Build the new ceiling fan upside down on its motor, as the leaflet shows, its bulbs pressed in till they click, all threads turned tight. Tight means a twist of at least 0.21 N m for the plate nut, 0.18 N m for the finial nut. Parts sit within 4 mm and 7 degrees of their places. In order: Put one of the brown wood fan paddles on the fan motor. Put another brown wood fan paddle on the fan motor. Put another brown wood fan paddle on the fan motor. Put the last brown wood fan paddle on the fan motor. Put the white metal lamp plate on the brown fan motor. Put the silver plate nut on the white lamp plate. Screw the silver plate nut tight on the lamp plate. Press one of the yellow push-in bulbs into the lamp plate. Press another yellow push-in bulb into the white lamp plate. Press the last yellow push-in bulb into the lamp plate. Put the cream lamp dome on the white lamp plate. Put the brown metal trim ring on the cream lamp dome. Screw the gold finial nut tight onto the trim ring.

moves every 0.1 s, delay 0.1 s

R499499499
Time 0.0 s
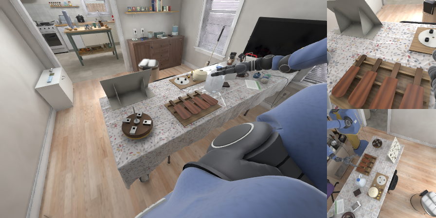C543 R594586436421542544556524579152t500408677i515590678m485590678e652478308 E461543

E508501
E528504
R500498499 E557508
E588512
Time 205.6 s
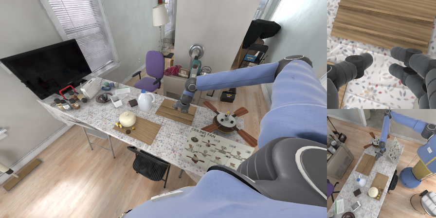C546 R532674418495588547597516480026t500475677i515523678m485523678e639557364 E477546

R447508493500495503500e465507523
R447508493500496503500e466510522
R447508493500496503500e465510521
R447507493500495503500e465511518
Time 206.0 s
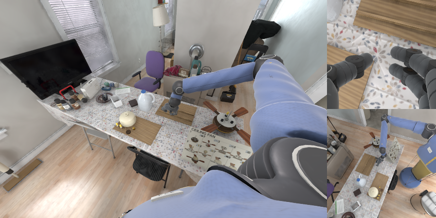C546 R508679416488588546597520487026t500475677i515523678m485523678e622560376 E477546

R447507493500495503500e465510517
R447507493500496504500
R447508493500496504500
R447508493500495503500
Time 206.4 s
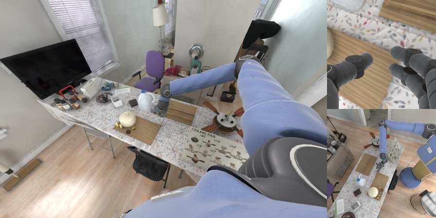C546 R485683413481588545597524493026t500475677i515523678m485523678e604564384 E477546

R447507493500495503500e462511511
R447508493501496503500e461512510
R447509493501496502500e460514509
R447510492502496501500e456514508
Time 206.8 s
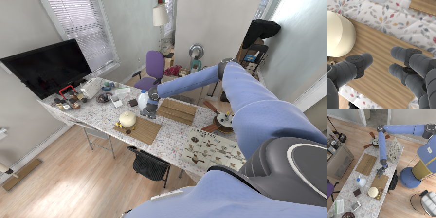C546 R462687411475587544596527500026t500475677i515523678m485523678e586570390 E477546

R447511493503496500500e450514506
R447513493503497499500e446515504
R447514493504498497500e439515502
R449515493505498495500e433513499
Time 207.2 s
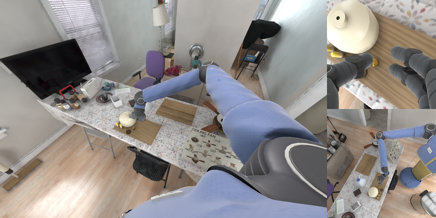C546 R439693408474585545596526505026t500475677i515523678m485523678e563575393 E477546

R449516492506499494500
R449517492507499492500
R450518492507500491500
R451518492507500492500
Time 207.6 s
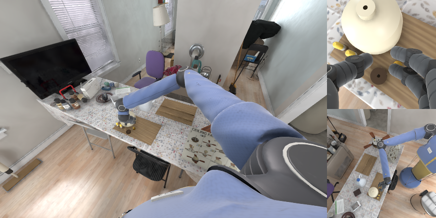C546 R417701406482584552598515509026t500475677i515523678m485523678e532581390 E477546

R452517493507500492500
R458517494506500492500
R464518494505500493500
R479515496504500496500
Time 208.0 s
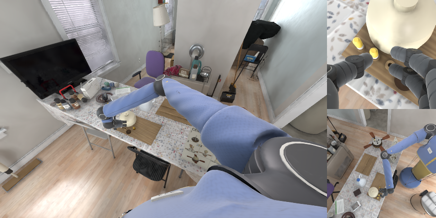C546 R398709404492580559599502510026t500475677i515523678m485523678e501588380 E477546

R492513497
R500507500
hold
hold
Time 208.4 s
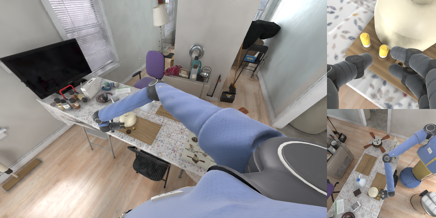C546 R394714403494579561600500510026t500475677i515523678m485523678e492593375 E477546

R500499499
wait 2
R500499499
R501499499
hold
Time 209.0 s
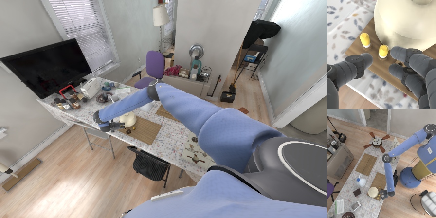C546 R394714404494579561599500510026t500475677i515523678m485523678e493593375 E477546

R500499499
hold
hold
R499503502
R499508506
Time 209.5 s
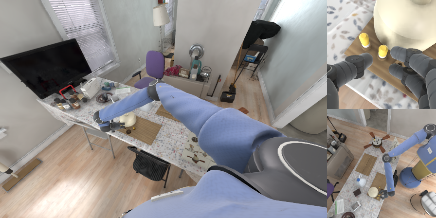C546 R394714404494579561599500510026t500475677i515523678m485523678e493593375 E477546

R499513510
R498516512
R498514510
R499509507
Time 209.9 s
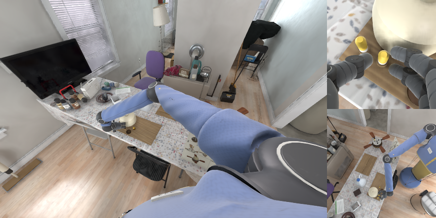C546 R394721409494579561600500510026t500475677i515523678m485523678e492595374 E477546

R499504504
hold
R500498499
Rt500505500i500495500m500495500
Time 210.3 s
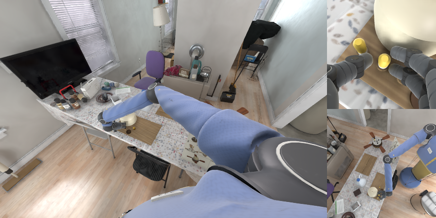C546 R393723411494579561600500510026t500475677i515523678m485523678e492597373 E477546

hold
Rt500506500i500494500m500494500
Rt500505500i500494500m500494500
Rt500505500i500494500m500494500
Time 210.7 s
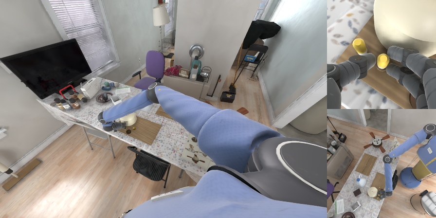C546 R394723411494579561599500510015t500481677i515518678m485518678e492596373 E477546

Rt500506500i500494500m500499500
Rt500500499i500498499m500500499
Rt500504498i500497498m500495498
Rt500507496i500495497m500491497
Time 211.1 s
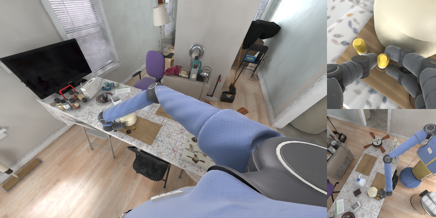C546 R394723411494579561599500510011t500483677i515514679m485517679e492596373 E477546

Rt500508497
Rm500493498
R499494499i500496499
R499489499
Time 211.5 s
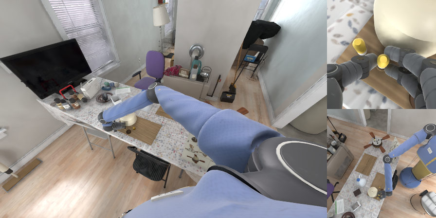C546 R394723411494579561599500510009t500484676i515513678m485516678e492596373 E477546

R500487499
R500488498t500508497i500495498m500492497
R500492499t500506498
hold
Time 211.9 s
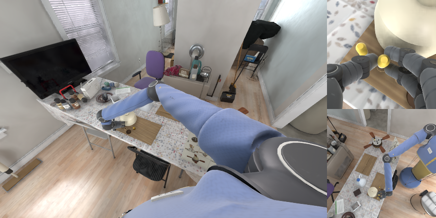C546 R393718411494579561599500510008t500484676i515513678m485516678e492594375 E477546

hold
Ri500496499
R500498498
R500493498
R501487499
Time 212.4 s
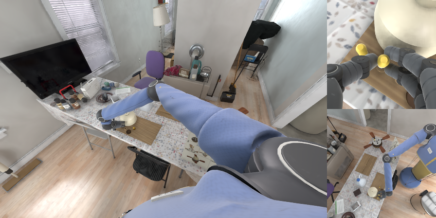C546 R394718411494579561599500510008t500484676i515513678m485516678e493594375 E477546

R506478499
R514471499500501500500
R530474499499502500500
R544483499499503500500t500508497i500495498m500492497
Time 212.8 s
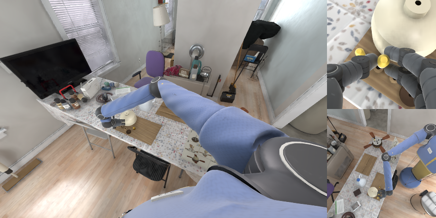C546 R396711411494579561600500510008t500484676i515513678m485516678e497589378 E477546

R551489500499504500500t500509497i500494498m500491497
R553492499499504499500t500510496
R553493498499504499500
R553494498499504499500
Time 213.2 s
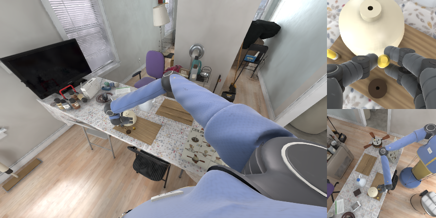C546 R417704410496580560600501505008t500484676i515513678m485516678e514585386 E477546

R553494499499504499500i500493497m500490496
R553493499499504499500e541491509
R553493499499504499500e533478509
R553493499499504499500e534475509
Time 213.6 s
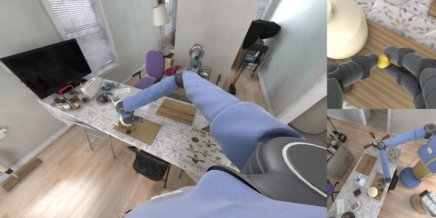C546 R441702410499581559600501500007t500485676i515513678m485516678e532582391 E477546

R553493499498504499500e541484506
R554494498498504499500e547491504
R554494499499504499500e547493502
R553493499499504500500t500507497i500495498m500491497e547492499
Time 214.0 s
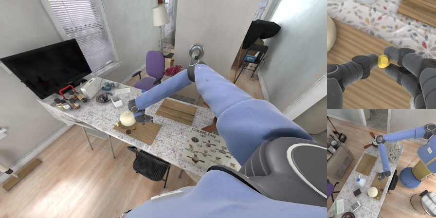C546 R461699410502582558600501495007t500485676i515513678m485516678e550574393 E477546

R552493499499504500500t500508497
R552493498499504499500t500507497
R553493498500504499500t500506498i500496499m500492497
R552492499500504499500
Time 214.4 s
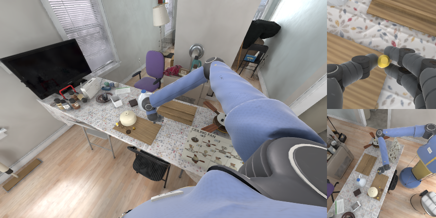C546 R487697410505583556599501489008t500484676i515513678m485516678e570570393 E477546

R552493499499504499500
R552493499499504499500e553491487
R551493498499503500500e558496481
R550493498500503500500e559499478
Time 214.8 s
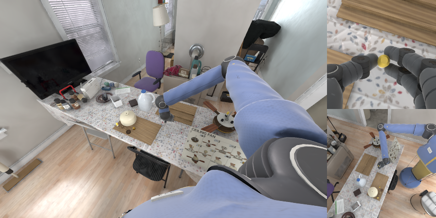C546 R511695410509583555599500483008t500484676i515513678m485516678e592566388 E477546

R552494498500504499500
R551492499500504499500
R552493498499504500500
R552493498499504500500
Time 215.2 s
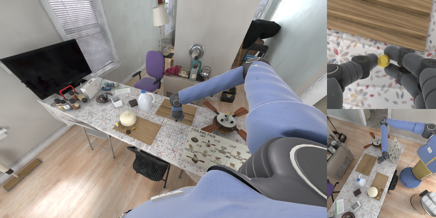C546 R533692410512583554598500478008t500484676i515513678m485516678e616565379 E477546

R553493499500504500500e555491465
R552493499500503499500e551492463
R552494498500503499500e550494460
R552495498500504500500e548493458
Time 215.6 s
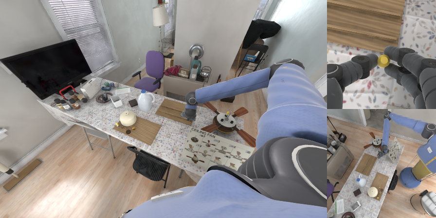C546 R557690410515584552596499473008t500484676i515513678m485516678e639561364 E477546

R552496499500504500500
R552496499500503500500
R553497498500503500500
R553497498500504499500
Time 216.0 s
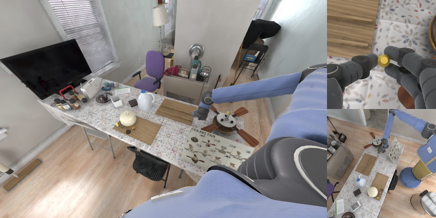C546 R580689410518584551595499468008t500484676i515513678m485516678e658559345 E477546

R552497499500504499500
R551498499500503500500
R552498498501503500500
R553498498501504500500
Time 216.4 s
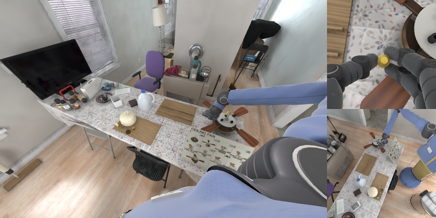C546 R603688410521584550593498463008t500484676i515513678m485516678e672558326 E477546

R553498498501504499500
R552498499500503499500
R552498498500503500500e515498463
R552498498501504500500e513501464
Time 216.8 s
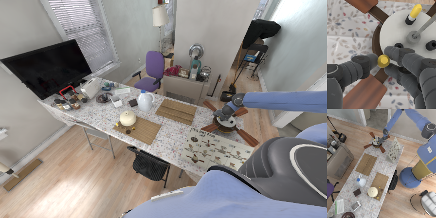C546 R627688410525584549591498458008t500484676i515513678m485516678e680556309 E477546

R552498498501504499500
R551498498500503499500
R542505498500503500500
R530512499
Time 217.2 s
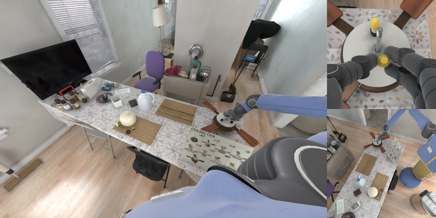C546 R650689410527584547588498453008t500484676i515513678m485516678e685556295 E477546

R515515499501501499500i500495498
R503512499t500508497m500491497
R499505499t500507498m500492497
R499500498t500506498i500496498
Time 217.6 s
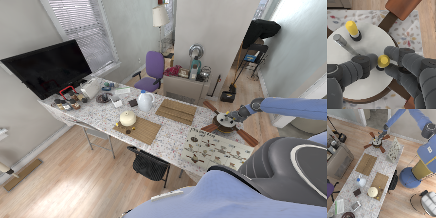C546 R658695410528583547587498451008t500484676i515513678m485516678e684555295 E477546

hold
hold
hold
hold
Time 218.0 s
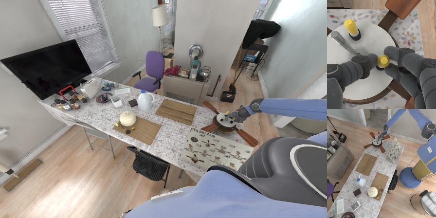C546 R658695410529583547587498451008t500484677i515513678m485516678e685555295 E477546

hold
R498498499
hold
hold
hold
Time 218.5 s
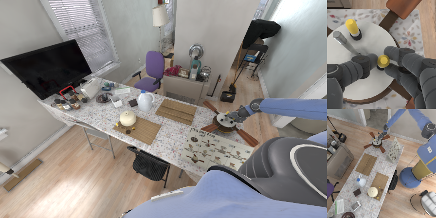C546 R658695410529583547587498451008t500484677i515513678m485516678e685555295 E477546

R500498498499500501500
R500499499498500501500e499504502
R499499499498500501500
R499498499498500501500
hold
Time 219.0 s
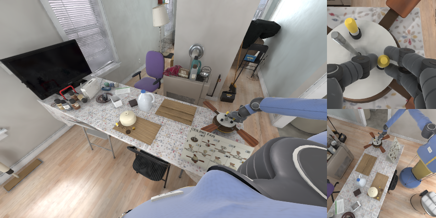C546 R658696410527585545587498451008t500484677i515513678m485516678e684556295 E477546

R499498499
hold
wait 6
R500499499
R500501499
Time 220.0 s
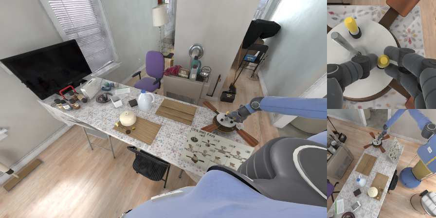C546 R658696410527585544587498451008t500484677i515513678m485516678e684556296 E477546

R499503498
R499503498
R500503499
R500503499
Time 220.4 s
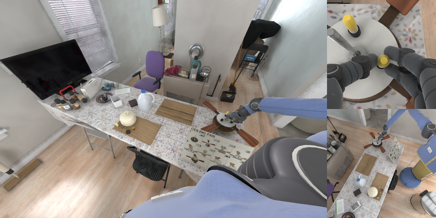C546 R658698410527585544587498451008t500484677i515513678m485516678e684556297 E477546

R499502499
hold
hold
hold
Rt500512495i500492497m500488495
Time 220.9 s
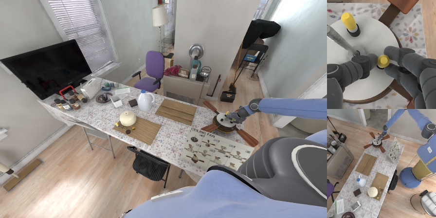C546 R658699410527585544587498451008t500484677i515513678m485516678e684556298 E477546

R499500498t500520490i500486494m500482492
R500502499t500523489i500483493m500479491
R500503499t500522489m500478490
R500505500t500525487i500483492m500476489
